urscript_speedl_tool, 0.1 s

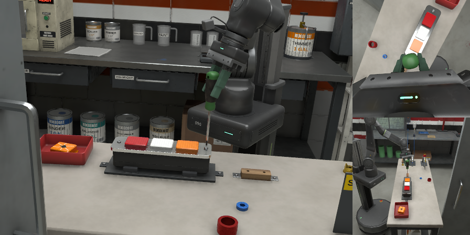R 105 306 1007, -36 92 -17, -43 0 90, 32. Base. Camera 546, 2 36 93, 100 -5 0

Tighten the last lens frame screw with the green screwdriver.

speedl(in_tool([-0.002, 0.000, -0.002, 0.66, 0.02, -1.53]), a=5)
rq_move(202)
set_base([0.000, 0.000, 0.00])
